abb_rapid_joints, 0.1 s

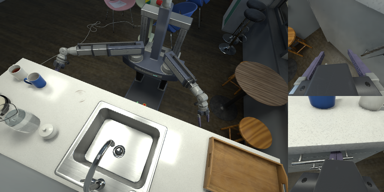R joints 58 105 99 44 -58 -62, 552 -717 66, 78 -14 -61, -17 -99 0, 0. L joints 50 4 16 0 -50 0, 418 608 29, 41 49 -76, 77 -64 0, 80. Torso joints 489. Camera 962 173 1043, -49 -10 -86, -36 93 10
T_ROB_R: MoveAbsJ [58.4,105.0,98.6,44.3,-58.3,-61.9], vmax, fine, tool0;
T_ROB_R: g_MoveTo 0.0;
T_ROB_L: MoveAbsJ [49.9,4.1,15.6,-0.1,-49.9,0.1], vmax, fine, tool0;
T_ROB_L: g_MoveTo 80.0;
Set_torso [489.0];

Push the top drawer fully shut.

T_ROB_R: MoveAbsJ [59.3,100.9,94.5,44.8,-58.7,-62.6], vmax, fine, tool0;
T_ROB_R: g_MoveTo 5.1;
